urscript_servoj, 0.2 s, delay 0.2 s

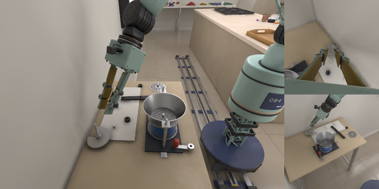R joints 74 42 100 69 19 85, 401 -886 160, 43 -37 -82, -66 -75 -1, 34. Torso joints 151. Camera 810 -715 527, -80 -6 -60, -6 100 -2
servoj([1.2831, 0.7335, 1.7490, 1.2002, 0.3385, 1.4891])
rq_move(206)
set_torso([0.151])

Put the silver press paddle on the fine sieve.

servoj([1.2816, 0.7575, 1.7511, 1.3721, 0.3206, 1.3242])
